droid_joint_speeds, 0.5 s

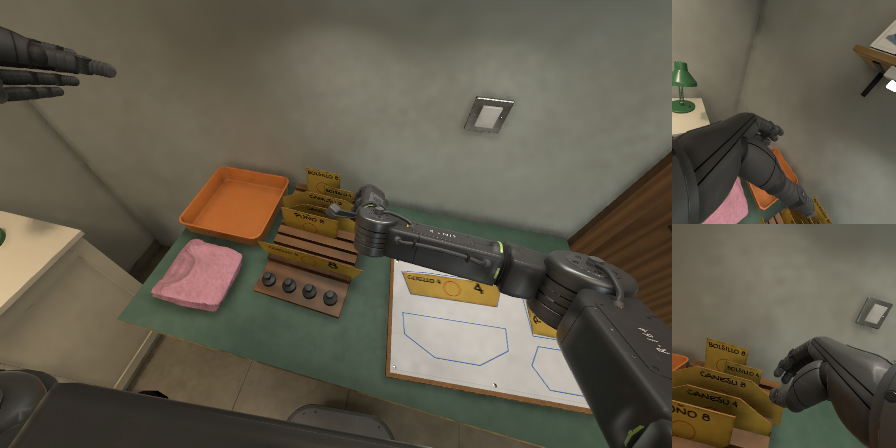R joints 60 21 -87 99 0 -73 116, 581 23 1067, 42 36 -83, 89 -34 31, 14, tips 13 26 104, 20 53 105, 5 53 106, -9 34 56, -18 33 50. L joints 56 112 -18 143 76 -66 139, 404 322 1436, 77 -45 -46, -45 -89 11, 81, tips 13 10 103, 18 -89 104, 3 -89 105, -11 -90 102, -24 -88 86. Torso joints 895. Base. Camera 130 7 1559, 61 9 -79, 15 -99 0

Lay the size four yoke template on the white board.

[0.00, 0.04, 0.01, 0.00, 0.01, 0.05, 0.01, 0.82, 0.000, 0.000, 0.000, 0.000, 0.000, 0.000, 0.000, 0.000, 0.000, 0.000, 0.000, 0.000, 0.000, 0.000, 0.000, -0.16, -0.09, 0.20, 0.01, -0.04, -0.11, 0.06, 0.00, 0.000, 0.000, 0.000, 0.000, 0.000, 0.000, 0.000, 0.000, 0.000, 0.000, 0.000, 0.000, 0.000, 0.000, 0.000, 0.000, -0.051, 0.155, 0.000]
